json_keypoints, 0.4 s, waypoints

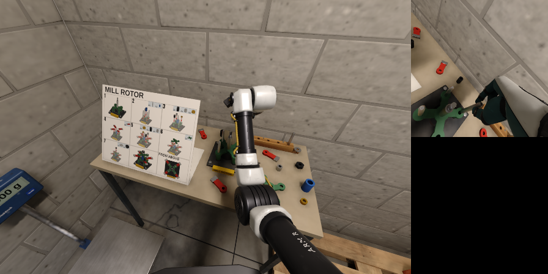R 644 -186 184, 2 1 -100, 100 -3 2, 1, tips 15 34 124, 16 57 125, 6 44 64, -10 41 58, -22 41 52. Base. Camera 91 -6 622, 74 -3 -67, -4 -100 0
{"arm": {"points": [641.9, -186.7, 303.5, 634.0, -185.8, 183.3, 655.0, -186.4, 183.8], "thumb": [15.2, 34.5, 124.4], "index": [16.0, 56.7, 125.4], "middle": [6.5, 44.2, 64.5], "ring": [-10.2, 41.1, 57.7], "little": [-21.5, 40.9, 52.4]}, "base": [0.0, 0.0, 0.000]}

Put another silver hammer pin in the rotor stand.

{"arm": {"points": [645.2, -185.2, 291.8, 636.0, -184.6, 171.7, 656.0, -185.1, 171.8], "thumb": [16.2, 42.7, 121.7], "index": [17.3, 49.5, 123.4], "middle": [6.4, 44.1, 64.2], "ring": [-10.5, 41.4, 57.6], "little": [-20.6, 40.0, 52.8]}}
